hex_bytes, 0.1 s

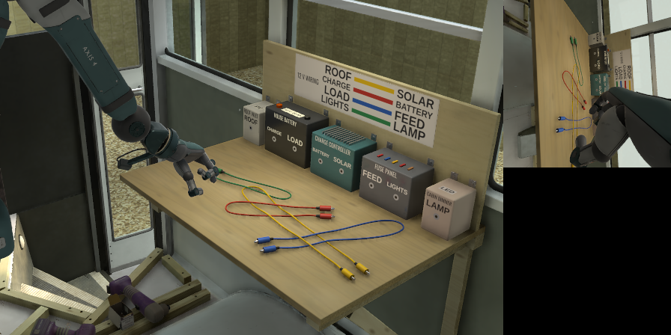R -84 648 1222, 53 81 -24, 41 0 91, 30, tips 16 16 107, 16 78 107, 6 44 74. Base. Camera 806, 0 44 90, 100 -1 0

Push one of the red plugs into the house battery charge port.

800800800800800800B00800800800800800800800800800822800807
